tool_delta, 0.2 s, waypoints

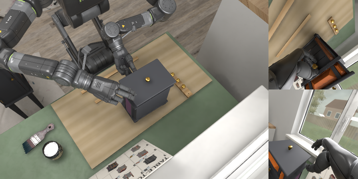R -26 799 362, 61 79 2, 71 -53 -46, 60, tips 15 9 125, 24 84 125, 7 84 126, -10 40 66, -22 39 59. L 18 917 504, 49 -6 -87, -7 -100 3, 18, tips 15 -30 125, 24 -63 125, 5 -62 125, -10 -43 55, -22 -42 51. Base. Camera 1887, 1 90 43, 100 -1 0

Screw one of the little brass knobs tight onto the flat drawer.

R500500500500500500501t500500500i500500500m500500500r500500500l500500500 L499500500496503448499t500499500i500501500m500500500r500500500l500500500 B500500500
